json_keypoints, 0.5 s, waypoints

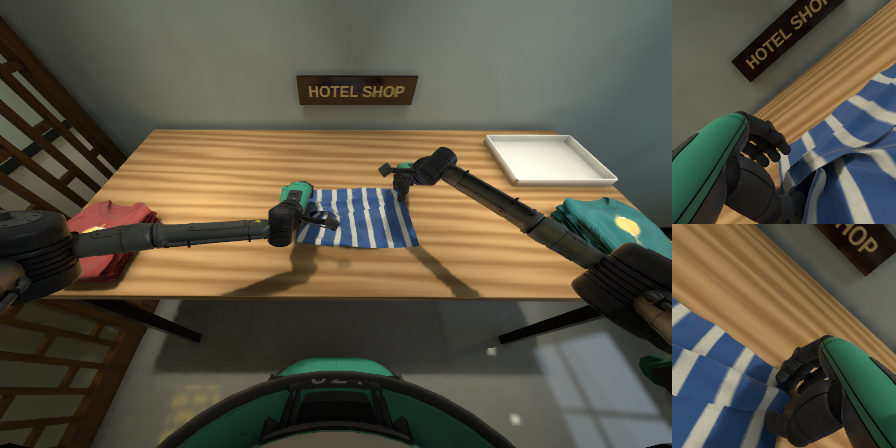R 610 -194 831, 4 1 -100, 100 1 4, 32, tips 15 23 124, 21 71 125, 4 70 125, -13 71 122, -28 73 109. L 555 83 834, 43 -3 -90, -90 7 -43, 43, tips 15 -18 124, 21 -76 125, 4 -76 125, -13 -77 122, -28 -79 110. Base. Head 0 48. Camera 116 0 1326, 60 0 -80, 0 -100 0
{"right": {"points": [604.2, -194.8, 950.8, 583.4, -194.6, 829.8, 635.7, -193.8, 832.1], "thumb": [15.1, 23.2, 124.4], "index": [21.0, 70.7, 125.4], "middle": [4.0, 70.3, 125.4], "ring": [-12.6, 70.9, 121.8], "little": [-27.8, 72.8, 109.2]}, "left": {"points": [504.1, 86.3, 942.3, 526.5, 84.7, 820.2, 583.7, 80.4, 847.2], "thumb": [14.6, -17.6, 124.3], "index": [21.1, -76.4, 125.2], "middle": [3.7, -75.8, 125.1], "ring": [-12.5, -76.6, 121.8], "little": [-27.6, -79.0, 109.6]}, "base": [0.0, 0.0, 0.000], "head": [0.001, 0.839]}

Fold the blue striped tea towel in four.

{"right": {"points": [604.2, -194.8, 950.8, 583.2, -194.5, 829.8, 635.9, -193.7, 832.1], "thumb": [15.2, 22.9, 124.4], "index": [21.0, 70.7, 125.3], "middle": [4.1, 70.7, 125.4], "ring": [-12.6, 71.1, 121.8], "little": [-27.8, 73.0, 109.2]}, "left": {"points": [502.7, 87.3, 947.3, 534.8, 84.9, 829.8, 573.1, 82.1, 848.0], "thumb": [14.8, -30.0, 124.3], "index": [21.1, -65.9, 125.2], "middle": [3.7, -65.1, 125.1], "ring": [-12.5, -66.2, 121.8], "little": [-27.7, -69.9, 109.6]}}
